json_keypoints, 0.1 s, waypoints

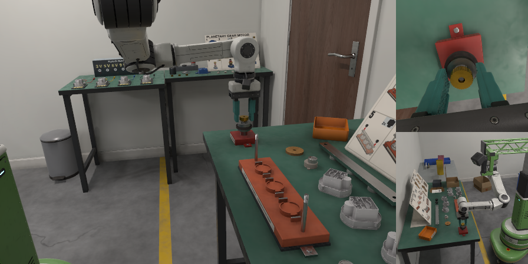R 640 319 85, 0 0 -100, -100 -2 0, 40. Base. Camera 408 -632 411, 7 93 -36, 99 -9 -4
{"arm": {"points": [639.7, 319.0, 204.8, 669.9, 319.2, 84.8, 609.6, 317.9, 84.8]}, "base": [0.0, 0.0, 0.000]}

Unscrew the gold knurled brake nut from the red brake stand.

{"arm": {"points": [640.6, 319.4, 205.2, 667.1, 305.2, 85.2, 613.5, 332.8, 85.2]}, "base": [-0.1, 0.0, 0.000]}
